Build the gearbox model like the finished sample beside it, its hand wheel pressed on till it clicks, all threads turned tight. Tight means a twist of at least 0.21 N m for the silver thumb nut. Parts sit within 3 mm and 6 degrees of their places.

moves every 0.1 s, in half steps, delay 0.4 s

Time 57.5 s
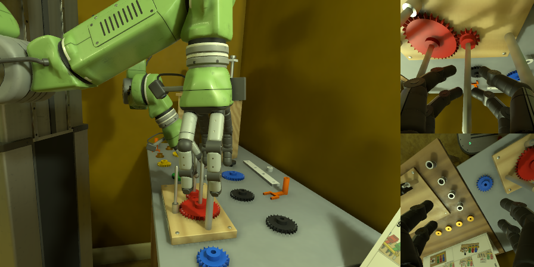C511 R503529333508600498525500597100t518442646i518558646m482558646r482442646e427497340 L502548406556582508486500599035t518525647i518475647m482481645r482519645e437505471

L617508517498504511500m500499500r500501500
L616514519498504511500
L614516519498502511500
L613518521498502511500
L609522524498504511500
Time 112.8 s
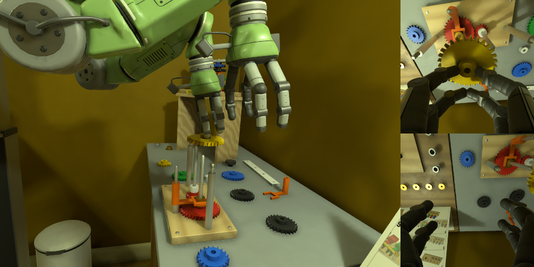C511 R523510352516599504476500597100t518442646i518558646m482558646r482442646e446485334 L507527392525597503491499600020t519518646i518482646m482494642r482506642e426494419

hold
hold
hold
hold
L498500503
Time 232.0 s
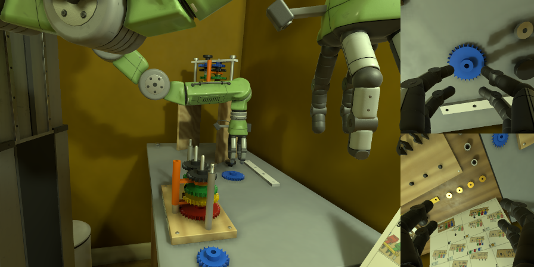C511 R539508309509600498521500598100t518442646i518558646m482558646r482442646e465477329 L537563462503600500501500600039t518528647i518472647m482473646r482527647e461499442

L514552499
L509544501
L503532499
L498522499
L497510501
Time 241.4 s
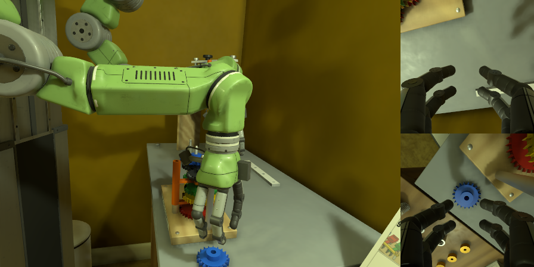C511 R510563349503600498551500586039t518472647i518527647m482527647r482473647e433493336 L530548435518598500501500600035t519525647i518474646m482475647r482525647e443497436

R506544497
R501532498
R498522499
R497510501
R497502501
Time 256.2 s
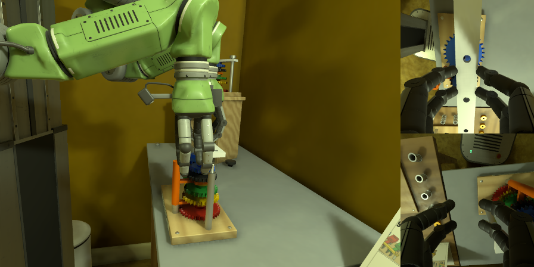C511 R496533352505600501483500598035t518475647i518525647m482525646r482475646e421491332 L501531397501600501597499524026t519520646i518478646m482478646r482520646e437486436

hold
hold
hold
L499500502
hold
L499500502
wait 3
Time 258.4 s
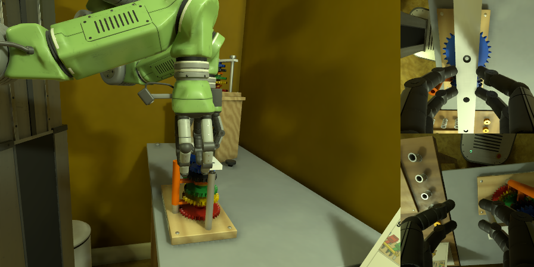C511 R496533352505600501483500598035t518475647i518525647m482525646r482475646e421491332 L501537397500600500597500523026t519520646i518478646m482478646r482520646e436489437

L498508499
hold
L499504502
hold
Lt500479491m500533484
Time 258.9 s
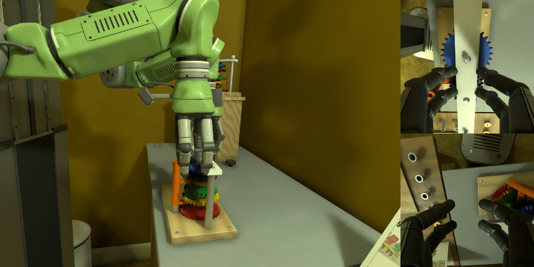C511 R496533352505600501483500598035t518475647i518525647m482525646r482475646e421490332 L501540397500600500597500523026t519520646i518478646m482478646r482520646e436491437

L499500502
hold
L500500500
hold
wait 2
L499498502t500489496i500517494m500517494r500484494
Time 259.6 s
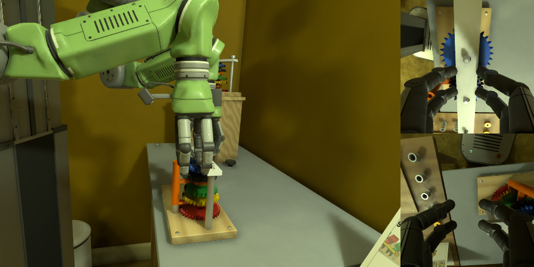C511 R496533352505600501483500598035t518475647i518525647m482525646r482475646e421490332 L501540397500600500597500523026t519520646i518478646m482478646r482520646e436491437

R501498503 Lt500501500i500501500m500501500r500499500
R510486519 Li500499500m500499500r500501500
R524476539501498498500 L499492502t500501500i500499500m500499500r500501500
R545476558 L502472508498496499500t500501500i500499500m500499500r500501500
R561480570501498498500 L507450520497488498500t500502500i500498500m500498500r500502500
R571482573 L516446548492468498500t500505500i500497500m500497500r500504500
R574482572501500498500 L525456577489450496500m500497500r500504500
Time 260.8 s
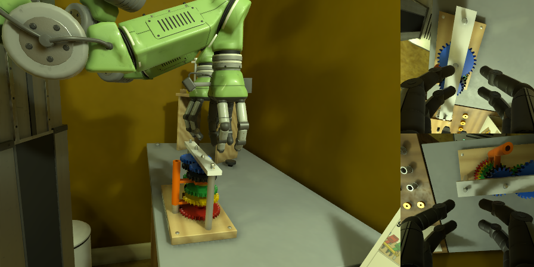C511 R516526373506600501481500598035t518475647i518525647m482525646r482475646e443487339 L505529409504600493587500549037t519527646i518473647m482473647r482526646e433487437

R558486547 L516506537500472500500
R545488538500500496500 L507502520501486498500
R532490528
R515494513
R503496502
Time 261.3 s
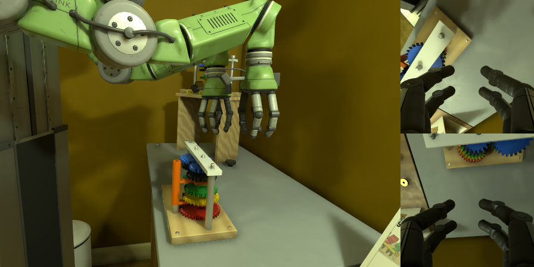C511 R535522389507600501482500598035t518475647i518525647m482525646r482475646e464481352 L513529426507600494557501582038t519527646i518473647m482473647r482527646e435488436

hold
hold
hold
hold
B500500504
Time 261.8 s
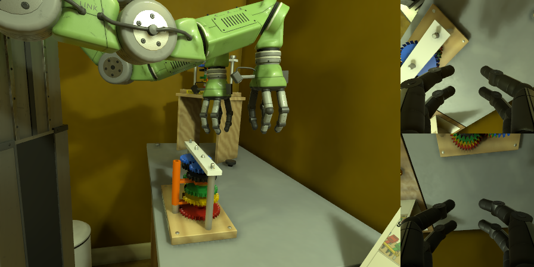C511 R542520395509600501482501598035t518475647i518525647m482525646r482475646e472478357 L514529428508600495554500584038t519527646i518473647m482473647r482527646e435488436

B499498517
B497496534
B495495550
B495494560
B495494565
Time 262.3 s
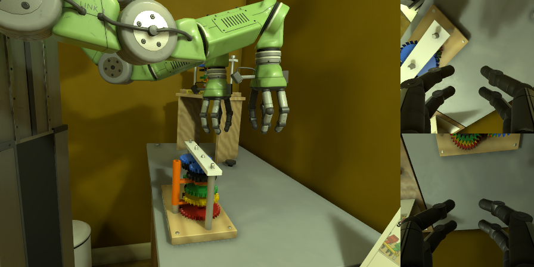C511 R542521396509600501481500598035t518475647i518525647m482525646r482475646e472478357 L514529429508600495554500584038t519527646i518473647m482473647r482527646e435488436

B495494563
B495495556
B496495544
B498497529
hold
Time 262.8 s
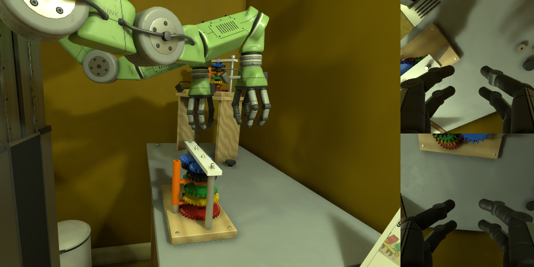C511 R534520418509600503462500592035t518475647i518525647m482525646r482475646e474478364 L500529444509600497535500594038t519527646i518473647m482473647r482527646e423488435

hold
hold
L498500499
hold
hold
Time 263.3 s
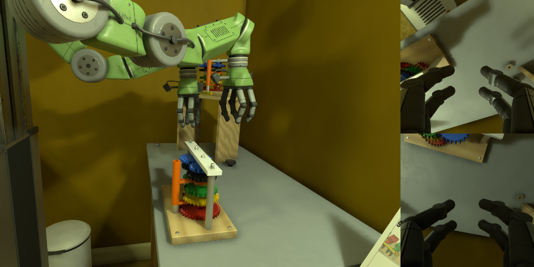C511 R529521429508600504451501587035t518475647i518525647m482525646r482475646e475478371 L492529452509600498524500597038t519527646i518473647m482473647r482527646e415488434

hold
hold
hold
L498500499
R498510499e500512500 L498510499e500512500
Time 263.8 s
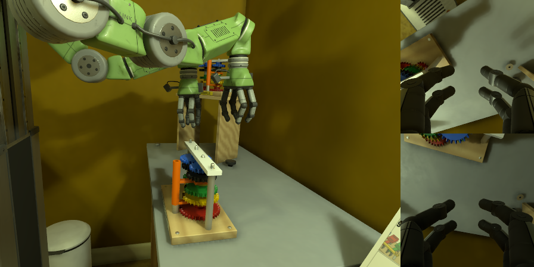C511 R529521429508600504452500587035t518475647i518525647m482525646r482475646e475478370 L492529452509600498524500597038t519527646i518473647m482473647r482527646e415488434

R497528498e500528500 L498526499e500528500
R498538496e500540500 L499538497e502540501
R499536497e502540501 L499538497e502540501
R500528500e502530501 L498528499e500530500
L498512499
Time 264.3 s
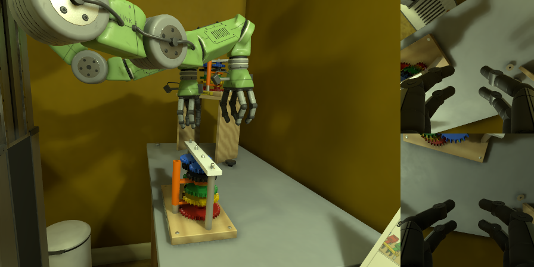C511 R529523429508600504452500587035t518475647i518525647m482525646r482475646e475479370 L492531452509600498524500597038t519527646i518473647m482473647r482527646e415489434

hold
R498498496
hold
hold
R488508528507482492500t500497500i500503500m500503500r500497500 L482494499501486503500
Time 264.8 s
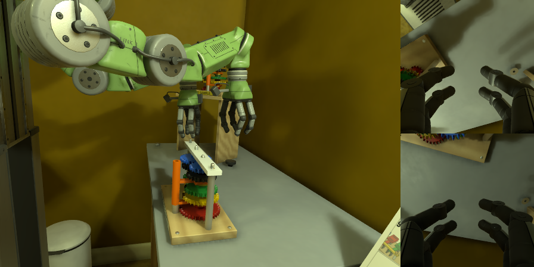C511 R529530429508600504452500587035t518475647i518525647m482525646r482475646e475487371 L492538452509600498524500597038t519527646i518473647m482473647r482527646e415497434

R478518559511462485500e491520504 L463488500501470505500e480492495
R470532580516448479500e488512505 L444488500501456510500e470498492
R469546590522442478500e484508500 L433494500500450512500e463500488
R469554593525442480500 L431490499499452509500e458494485
R474556593527444481500e491528499 L438484499499458506500e458490485
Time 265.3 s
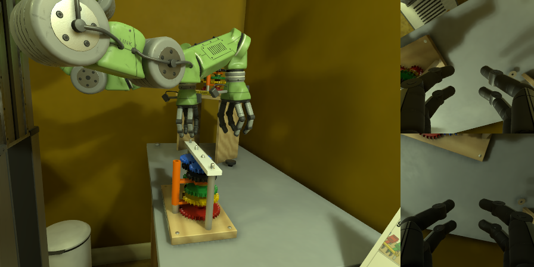C511 R528531433511599508444500583037t518473647i518527647m482526646r482474646e474488371 L490538452508600499517500598038t519527646i518473647m482473647r482527646e414496433

R478558594528448484500e493514500 L450484499500466504500e467492485
R485556590528454488500e496500502 L462488499500476504500e476496489
R486560584526458492500 L478496499499486502500
R489558579524464495500e518584529 Le497498498
R493552565518472497500
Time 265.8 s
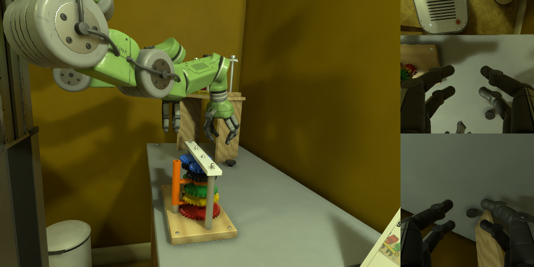C511 R520545461516591537409500540041t518472647i518528647m482528646r482472646e469493373 L472534452501600500474500597038t519527646i518473647m482473647r482527646e402495429

R493546552515478497500
R496532535
R497522517505496499500
R499510506
hold
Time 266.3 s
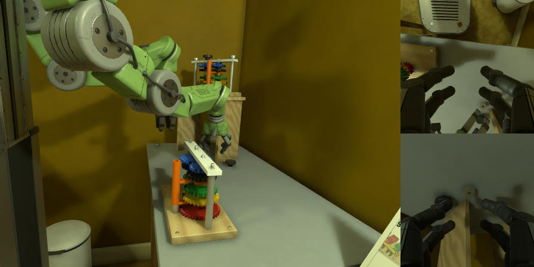C511 R518560481506583555401500512041t518472647i518528647m482528646r482472646e474503381 L470534453500600500468500595038t519527646i518473647m482473647r482527646e400495428

hold
hold
hold
hold
L498498496
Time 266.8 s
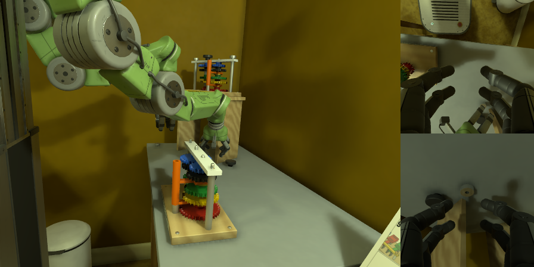C511 R518563484506582557400500510041t518472647i518528647m482528646r482472646e474503382 L470534452500600500468500595038t519527646i518473647m482473647r482527646e400495428

hold
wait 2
R501518519
R501540538
R503548539 L499500497
R501546526
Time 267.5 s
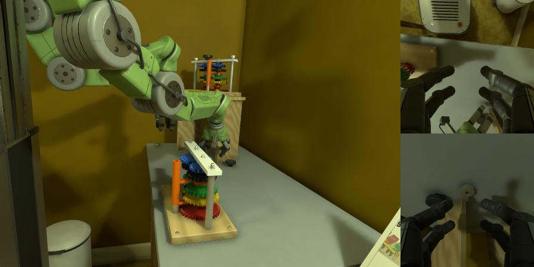C511 R518563484506582557400500510041t518472647i518528647m482528646r482472646e474503382 L470533452500600500468500595038t519527646i518473647m482473647r482527646e400495428

R499534513500500500500
R497522501
R498510496
hold
hold
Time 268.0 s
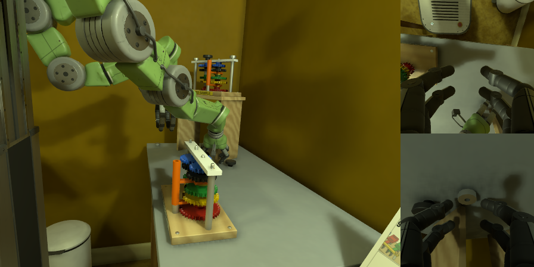C511 R518574492505582557400500510041t518472647i518528647m482528646r482472646e478499391 L470534452500600500468500595038t519527646i518473647m482473647r482527646e400495429

hold
hold
hold
Rt500506500i500494500m500495500r500505500
R499498497t500512500i500489500m500489500r500511500
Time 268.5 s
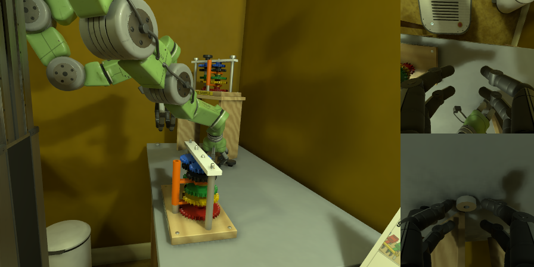C511 R518576492505582557400500510041t518472647i518528647m482528646r482472646e479498393 L470534452500600500468500595038t519527646i518473647m482473647r482527646e400495429

Ri500488500m500489500r500511500
R499498497500498500500t500503499i500495499m500496499r500504499
Rt500506497i500490496m500493497r500507497
Rt500510496i500485494m500489496r500511496
Rt500507498i500492498m500495499r500505499
Ri500493498
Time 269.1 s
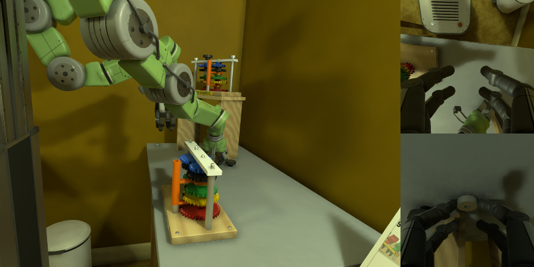C511 R518576492505582557400500510025t518480647i518521647m482520646r482480646e479498393 L470534452500600500468500595038t519527646i518473647m482473647r482527646e400495429

Rt500506498
Ri500492497
R498494499500502500500
R499488497
R500466496
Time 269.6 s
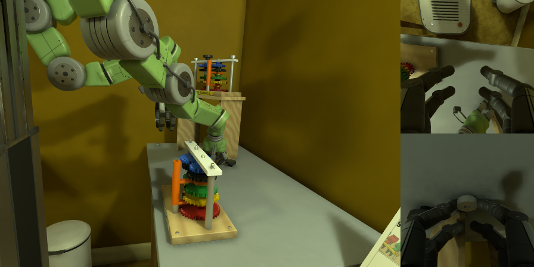C511 R518576492505582557400500509023t518481646i518520646m482512644r482488644e479498393 L470534452500600500468500595038t519527646i518473647m482473647r482527646e400495429

R499446490500504500500
R498432464498518499500i500491497m500499499r500501499
R497426434496534500500t500508498i500489497m500497499r500503499
R497428413495544501500t500509497i500487496m500496498r500504498
R499438402494550503500t500511496i500485495m500495498r500505498
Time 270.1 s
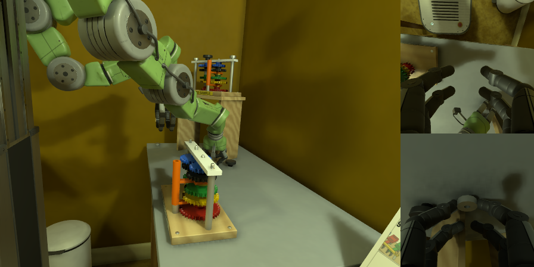C511 R518573492505582557400500510023t518481646i518520646m482512644r482488644e478498392 L470534452500600500468500595038t519527646i518473647m482473647r482527646e400495429

R499450398494552503500t500512495i500483493m500494497r500506497
R497454397494552503500t500513495i500481493m500494498r500506498
R495456396495554504500
R495460393495554504500
R494464390496556502500m500496498r500504498
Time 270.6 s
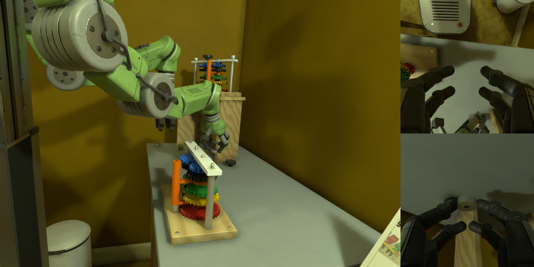C511 R519555474521584550408500540023t518481646i518520646m482509642r482491642e468505375 L469533452500600500468500595038t519527646i518473647m482473647r482527646e400495428

R493466388497556501500e471502446
R492468387498556499500e471502446
R490470386498556499500e473498447
R489472387500554500500
R489474387499554497500
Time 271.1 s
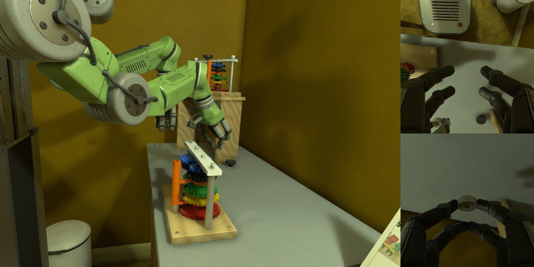C511 R518544446539586532438499579022t518481646i518520646m482506642r482494642e459506359 L470534452500600500468500595038t519527646i518473647m482473647r482527646e400495429

R487476386498556496500
R485478385498556496500
R485480385499556495500
R484482387499556495500
R486484393498554496500
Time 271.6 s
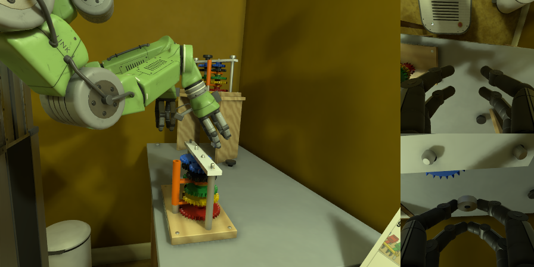C511 R516535412552585506489499599022t518481646i518520646m482506642r482494642e449504341 L470534452500600500468500595038t519527646i518473647m482473647r482527646e400495429

R486488400495550497500e481492473
R489494415495542497500e483502481
R491500432497534498500e486510488 Le500498500
R493508452498524499500e489506491
R495512472498514499500e492502493
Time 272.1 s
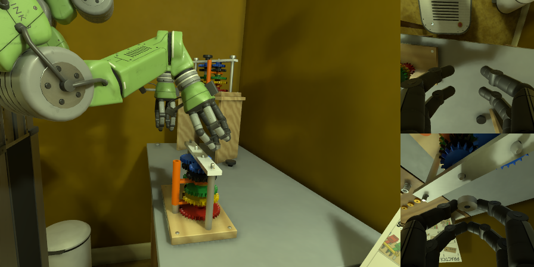C511 R512529384552583483533499594022t518481646i518520646m482506642r482494642e444500331 L470533452500600500468500595038t519527646i518473647m482473647r482527646e400495429

R498510487e497500498
Rt500510496i500484494m500499500r500501500e502500501
Rt500506498i500490497m500505502r500495502
Rt500505499i500492498m500507503r500493503
R498498499500502500500m500506502r500494502
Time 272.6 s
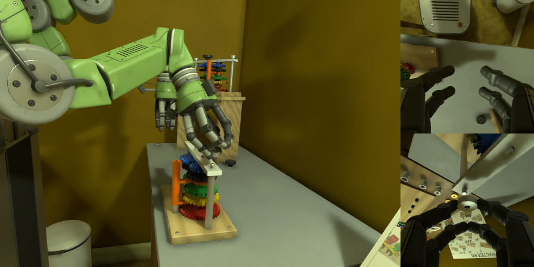C511 R510530367547582468557499582022t518481646i518520646m482506642r482494642e440501327 L470534452500600500468500595038t519527646i518473647m482473647r482527646e400494428

Rt500506498
R500502500m500501500r500499500
R501508498500498500500
R501510498
R501508498
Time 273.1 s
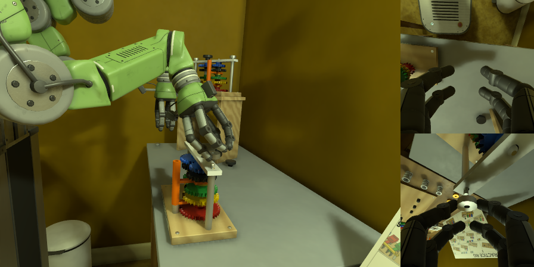C511 R510530367547582466559500581024t518480647i518520646m482512644r482488644e440501327 L470533452500600500468500595038t519527646i518473647m482473647r482527646e400495428

R500508500
R500508500
R498508499
R498510499i500490497m500499500r500501500
R498510499t500507498i500488496m500497499r500503499
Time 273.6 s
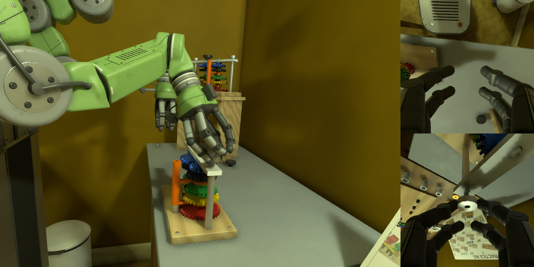C511 R510532367547582467558500581023t518481646i518520646m482513644r482487644e439502326 L470533452500600500468500595038t519527646i518473647m482473647r482527646e400495428

Rt500509497i500486495m500495498r500505498
Rt500506498i500492497m500501500r500499500
R500500500
hold
Ri500492498
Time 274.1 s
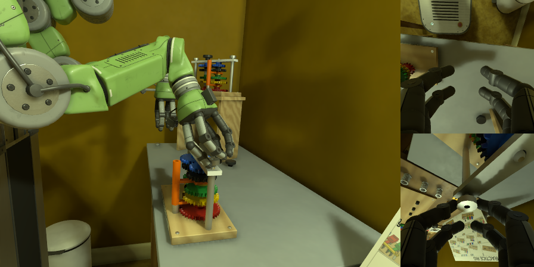C511 R510534367547582467558500581023t518480646i518520646m482512644r482488644e439502326 L470533452500600500468500595038t519527646i518473647m482473647r482527646e400495428

hold
R502500501
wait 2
Rt500509497i500490497m500497499r500503499 L531492511t500502500i500499500m500499500r500501500
Rt500506498i500493498m500501500r500499500 L561486522501502503500e569496524
R502502501 L586484531501504503500e593496531
Rm500501501r500499501 L597486535i500499500m500499500r500501500e601494533
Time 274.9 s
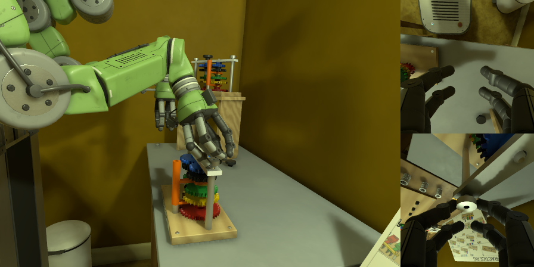C511 R510534367547582467558500582023t519480647i518519646m482513644r482487644e439502326 L469533452500600500468500595038t519527646i518473647m482473647r482527646e400495428

Rt500507497i500492497m500499500r500501500 L603488538500502500500
Rt500509497i500490497m500497499r500503499 L601490542500504500500
Rt500511496i500488496m500495498r500505498 L595490552501506498500
Rt500512496i500486495m500494497r500506497 L581492563500508496500
Rt500513495i500485494m500494497r500506497 L551498580501512494500e555500536
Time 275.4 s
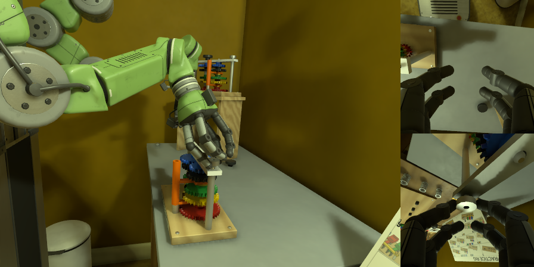C511 R510534367547582467558500582024t519480647i518519646m482513644r482487644e439502326 L489530459498600500470500595041t519529646i518472647m482472647r482528646e418493435

Rt500515495i500483494m500494498r500506498 L515504594502514492500e522502534
L478510598504516489500e490508525
Rt500514495 L450514591503516488500
L433516584503516488500
L428518581503516490500
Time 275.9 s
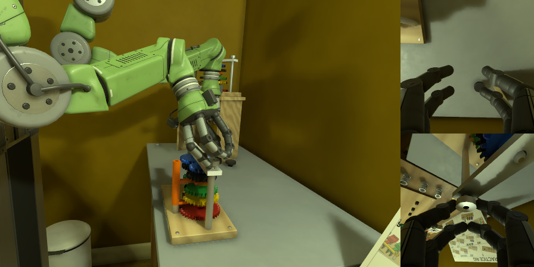C511 R510534367547582467558500582022t519480646i518518645m482507641r482493641e439502326 L509529476499600499478500597042t519529646i518472647m482472647r482528646e442490445

L426522577504516493500
L425524574503516495500
L422528571502516497500
L423532566501516498500
L423540562502516501500
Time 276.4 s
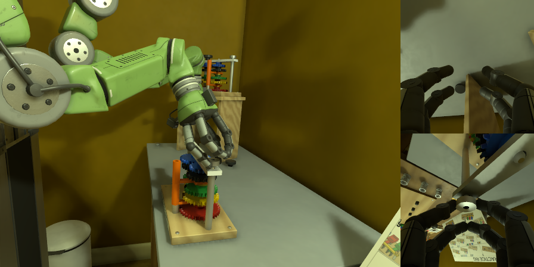C511 R510534367547582467558500582022t519480646i518518646m482506642r482494642e439502326 L495533500509600500492500600042t519529646i518472647m482472647r482528646e436495450

L421542561501516503500
L424538564501516503500
L428532569502516501500
L433526577502516501500
L438520584503514499500
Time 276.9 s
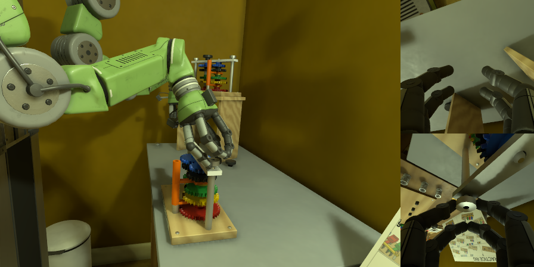C511 R510534367547582467558500582022t519480646i518518646m482506642r482494642e439502326 L474542518511599499508500600042t519529646i518472647m482472647r482528646e430501454

L444512590502514497500
L446506594500514496500
L450508594500514496500
L457516591500512496500
L468530579500510496500
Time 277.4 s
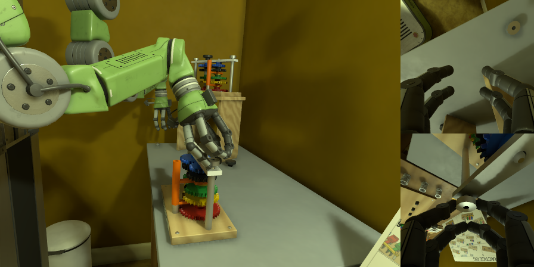C511 R510534367547582467558500582022t519480646i518518646m482506642r482494642e439502326 L454550541512599497524500597042t519529646i518472647m482472647r482528646e427503470

L481542561502508497500
L494546534503506499500
L504542514
L508530502
L507516500503500499500
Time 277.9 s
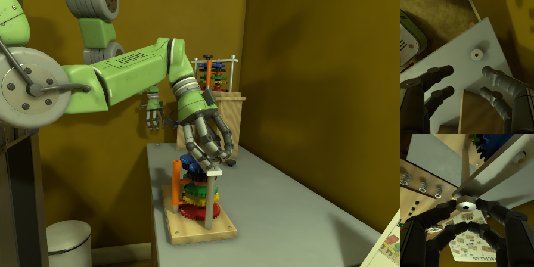C511 R510534367547582467558500582022t519480646i518518646m482506642r482494642e439502326 L444556562516598493533501594042t519529646i518472647m482472647r482528646e425497488

L504508498
hold
hold
hold
hold
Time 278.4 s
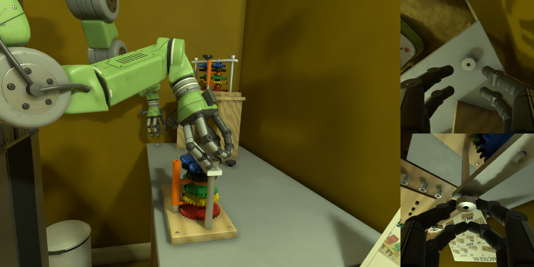C511 R510534367547582467558500582022t518480646i518518646m482506642r482494642e439502326 L445565565516598494536500593042t519529646i518472647m482472647r482528646e425496493

hold
L501498498
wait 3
L509520496
L519544495
R500500500t500515494i500484494 L519550495
L512542495
L505532496
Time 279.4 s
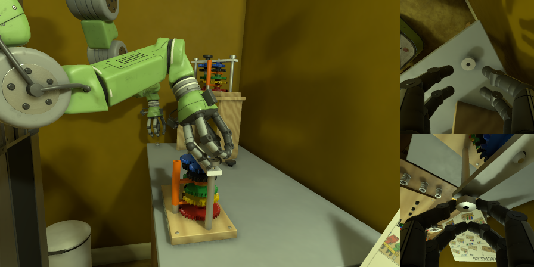C511 R510534367547582467558500582022t518480646i518518646m482506642r482494642e439502326 L445565565516598494535500594042t519529646i518472647m482472647r482528646e425496493

L502522497
hold
L498502499
hold
hold
